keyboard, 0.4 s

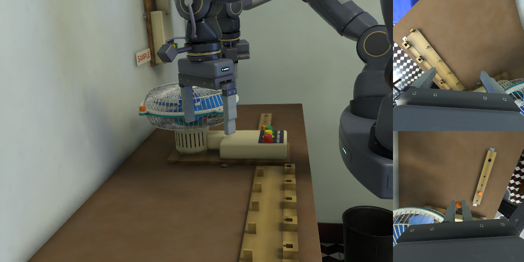R 82 243 1163, 1 99 12, 100 -2 9, 14. L 6 226 736, 0 100 0, -62 0 78, 110. Base. Camera 407, -2 31 95, 100 8 0

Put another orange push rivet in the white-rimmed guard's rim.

R> a66 r57 s18 q16 x5
